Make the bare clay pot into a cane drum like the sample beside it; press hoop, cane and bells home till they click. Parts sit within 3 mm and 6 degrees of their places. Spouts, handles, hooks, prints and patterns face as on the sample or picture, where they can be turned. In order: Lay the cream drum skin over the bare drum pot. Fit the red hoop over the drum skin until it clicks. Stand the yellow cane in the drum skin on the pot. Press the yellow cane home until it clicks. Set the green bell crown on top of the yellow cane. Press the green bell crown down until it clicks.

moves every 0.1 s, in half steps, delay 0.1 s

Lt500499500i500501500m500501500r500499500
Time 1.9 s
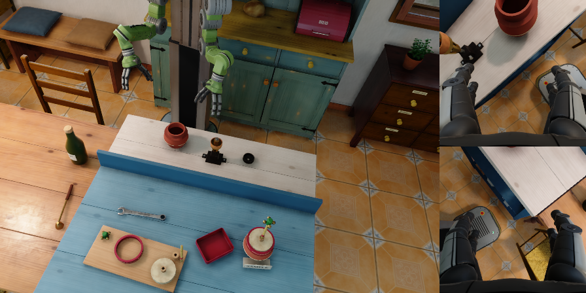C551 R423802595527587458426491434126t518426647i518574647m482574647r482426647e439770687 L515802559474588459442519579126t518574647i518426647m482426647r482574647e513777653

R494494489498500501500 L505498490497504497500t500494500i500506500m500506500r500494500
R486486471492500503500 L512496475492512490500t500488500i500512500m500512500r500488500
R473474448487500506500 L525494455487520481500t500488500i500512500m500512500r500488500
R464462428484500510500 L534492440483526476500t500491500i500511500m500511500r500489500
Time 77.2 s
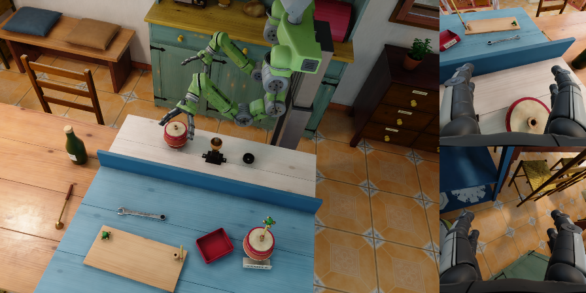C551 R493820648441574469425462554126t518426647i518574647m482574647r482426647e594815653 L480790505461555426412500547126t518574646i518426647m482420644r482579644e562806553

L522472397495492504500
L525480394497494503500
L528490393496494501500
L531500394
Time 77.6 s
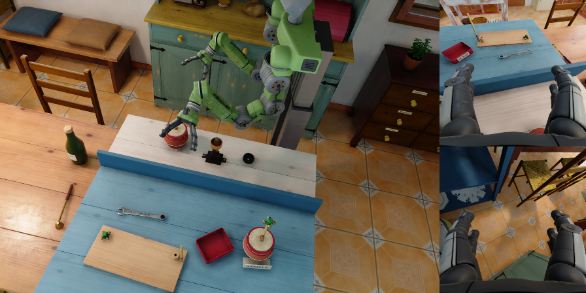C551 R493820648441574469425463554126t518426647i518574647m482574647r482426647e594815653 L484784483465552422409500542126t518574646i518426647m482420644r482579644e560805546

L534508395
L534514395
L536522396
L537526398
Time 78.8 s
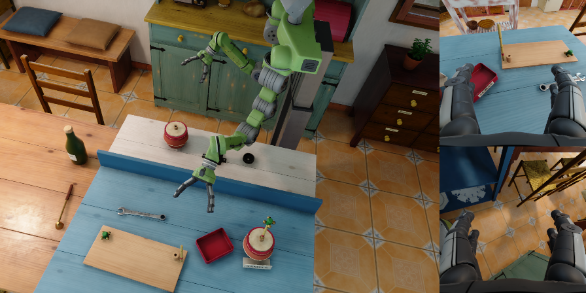C551 R493820648441574469425462554126t518426647i518574647m482574647r482426647e594815653 L504799416465552422409501541126t518574646i518426647m482420644r482579644e565805519

L489550408495492504500
L478550417492490503500
L472542425492490503500
L473528441
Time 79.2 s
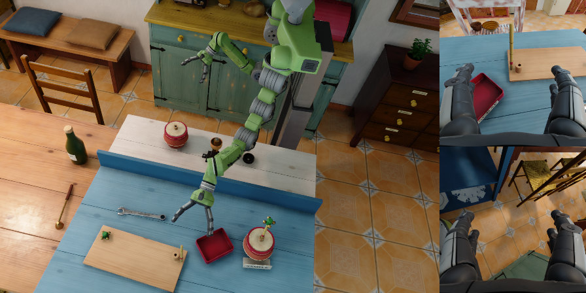C551 R493820648441574469425462554126t518426647i518574647m482574647r482426647e594815653 L503809396469549419407500536126t518574646i518426647m482420644r482579644e562801509

L481516458
L491508480
L497502497
hold
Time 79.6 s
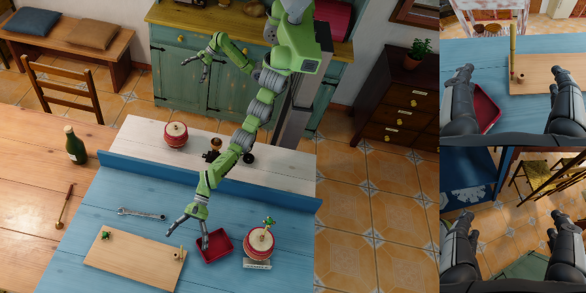C551 R493820648441574469425462554126t518426647i518574647m482574647r482426647e594815653 L499813385471547417406501534126t518574646i518426647m482420644r482579644e558796502

hold
hold
hold
L501498502
L501498502
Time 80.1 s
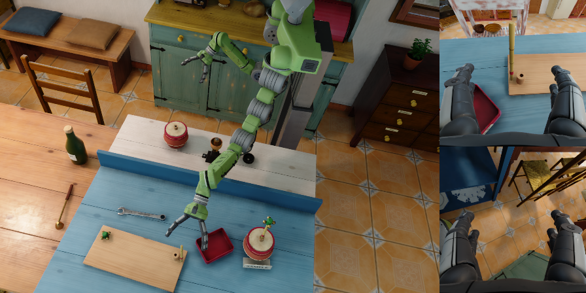C551 R493820648441575469425462554126t518426647i518574647m482574647r482426647e594815653 L499813385470547417406500534126t518574646i518426647m482420644r482579644e558796502

hold
L501498504
hold
hold
L501498489t500494500i500506500m500511502r500489502
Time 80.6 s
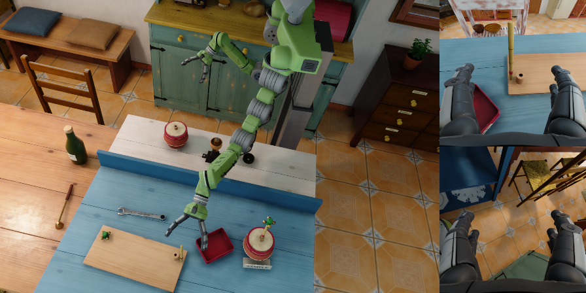C551 R493820648441574469425462554126t518426647i518574647m482574647r482426647e594815653 L499813386470547417406500534126t518574646i518426647m482420644r482579644e558796502

L498502477t500488500i500512500m500517502r500483502
L497502472t500488500
L495502474t500491500i500510499m500512500r500488500
L496500476t500495500i500510499m500512500r500488500
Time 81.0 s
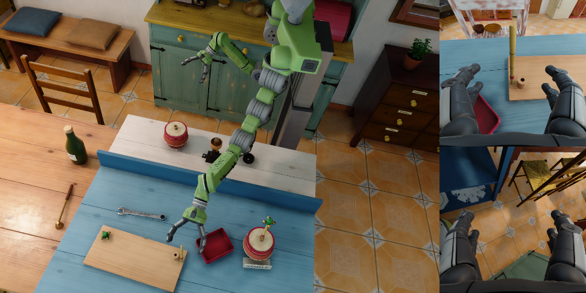C551 R493820648441574469425462554126t518426647i518574647m482574647r482426647e594815653 L498814381470547417406500534109t518562647i518437647m482437647r482563647e556793499

L495500479t500496500i500511500m500512500r500488500
L495500479t500496500i500512500m500512500r500488500
L495502479t500494500i500512500m500512500r500488500
L495502480t500492500i500512500m500512500r500488500
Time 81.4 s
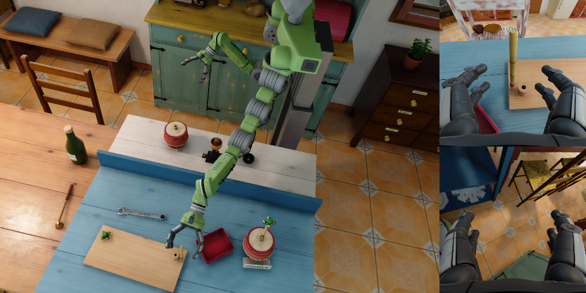C551 R493820648441574469425462554126t518426647i518574647m482574647r482426647e594815653 L496815375470547417406500534090t518556647i518450647m482450647r482549647e554788495

L496500482t500491500i500512500m500512500r500488500
L499498490t500491500i500512500m500512500r500488500
Lt500491500i500512500m500512500r500488500
Lt500491500i500512500m500511500r500489500
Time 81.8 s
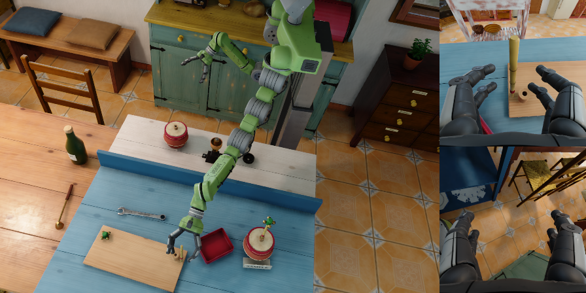C551 R493820648441574469425462554126t518426647i518574647m482574647r482426647e594815653 L495816372470547417406500534063t518544647i518466647m482466647r482534647e553783491

Lt500490500i500505500m500505500r500495500
Lt500488500i500505500m500505500r500496500
Lt500488500
Lt500496499i500508498m500508498r500492498
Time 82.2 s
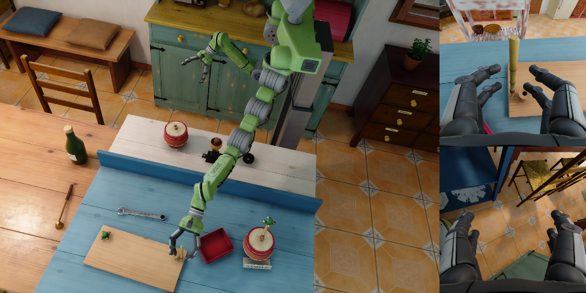C551 R493820648441574469425462554126t518426647i518574647m482574647r482426647e594815653 L495816372470547417406500534042t518531647i518473647m482473647r482527647e553783491

L503494503t500486496i500524492m500524492r500476492
Lt500497499i500503499m500503499r500497499
Lt500486497i500513496m500513496r500487496
Lt500504502i500487504m500487504r500513504
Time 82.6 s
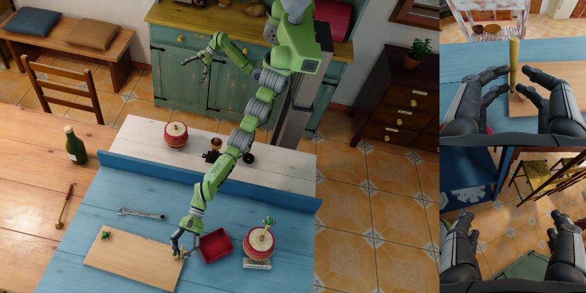C551 R493820648441574469425462554126t518426647i518574647m482574647r482426647e594815653 L495815372470547417406500534021t518523645i518486643m482486643r482515643e553783491

L503498501m500489503
Lt500501502i500498503m500497503r500503503
Li500502501m500502501r500498501
Lm500504500
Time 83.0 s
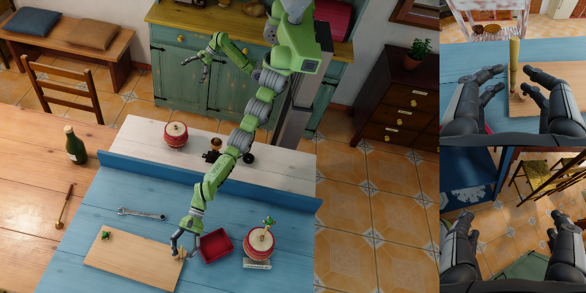C551 R493820648441574469425462554126t518426647i518574647m482574647r482426647e594815653 L495815372470547417406500534028t518523646i518479646m482479646r482521646e553783491

Lt500495500i500504500m500504500r500496500
Lt500496500i500504500m500504500r500496500
Lt500496500i500504500r500496500
Lt500496500i500505500m500504500r500496500
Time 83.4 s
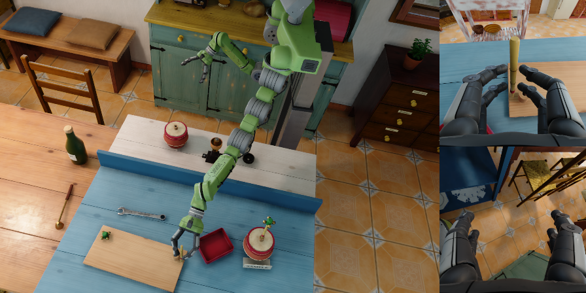C551 R493820648441574469425462554126t518426647i518574647m482574647r482426647e594815653 L495815372470547417406500534017t518517646i518484646m482484646r482516646e553783491

Lt500496500i500504500m500504500r500496500
Lt500496500i500505500m500504500r500496500
Lt500496500i500505500m500504500r500496500
Lt500496500i500505500m500504500r500496500
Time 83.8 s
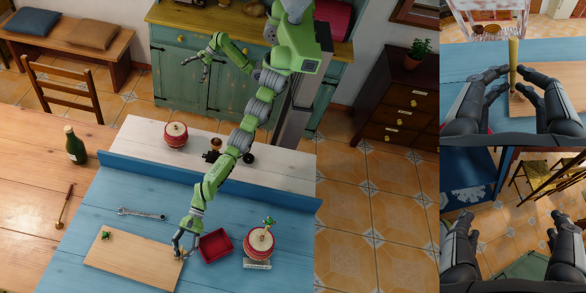C551 R493820648441574469425462554126t518426647i518574647m482574647r482426647e594815653 L495815372470547417406500534007t518512646i518489646m482488646r482512646e553783491

Lt500496500i500505500m500500501r500499500
Lt500496500i500505500m500499500r500501500
Lt500496500
Lt500499500i500501499m500503499r500497499
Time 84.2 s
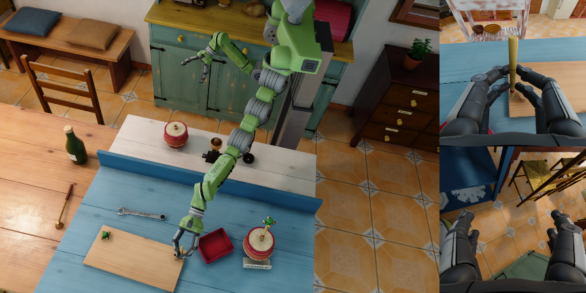C551 R493820648441574469425462554126t518426647i518574647m482574647r482426647e594815653 L495815372470547417406500534000t518508647i518494647m482488647r482512647e553783491

Lt500496498i500507497m500509497r500491497
Lt500497498i500506497m500508498r500492498
Lm500507498
hold
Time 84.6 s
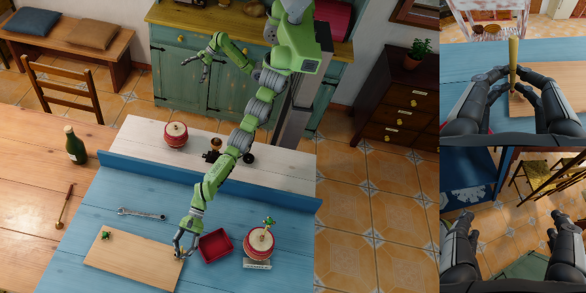C551 R493820648441574469425462554126t518426647i518574647m482574647r482426647e594815653 L495815372470547417406500534000t518507646i518495646m482489647r482510647e553783491

R503494501 L503492503
R503482501e500482500 L503480501e500484500
R503466501e498468501 L503462501e497468499
R503452501e496458501 L503448501e497460499
